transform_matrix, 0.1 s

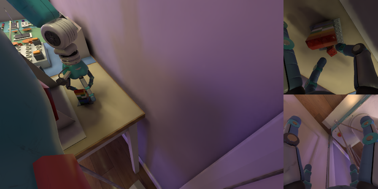R 122 -221 671, -1 0 -100, 0 100 0, 126, tips 0 -73 123, 72 0 123, 0 72 123, -72 0 123. L 211 499 850, -2 3 -100, -100 1 2, 30, tips 0 22 123, 94 0 110, 0 -21 123, -96 0 108. Base. Head 47 45. Camera 131 60 1188, 48 52 -71, 73 -68 0
right matrix: -1.000 -0.001 -0.011 0.122 -0.001 1.000 -0.001 -0.221 0.011 -0.001 -1.000 0.671; gripper: 0.126; thumb: 0.000 -0.073 0.123; index: 0.072 0.000 0.123; middle: 0.000 0.072 0.123; ring: -0.072 0.000 0.123
left matrix: -0.012 -1.000 -0.016 0.211 -0.999 0.012 0.033 0.499 -0.033 0.016 -0.999 0.850; gripper: 0.030; thumb: 0.000 0.022 0.123; index: 0.094 0.000 0.110; middle: 0.000 -0.021 0.123; ring: -0.096 0.000 0.108
base: 0.000 0.000 0.000
head: 0.820 0.785

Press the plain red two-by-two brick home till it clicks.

right matrix: -1.000 -0.001 -0.011 0.122 -0.001 1.000 -0.001 -0.222 0.011 -0.001 -1.000 0.670
left matrix: 0.066 -0.996 -0.054 0.227 -0.998 -0.066 0.005 0.503 -0.008 0.053 -0.999 0.855; thumb: 0.000 0.022 0.124; index: 0.097 0.000 0.108; ring: -0.096 0.000 0.109
head: 0.818 0.784
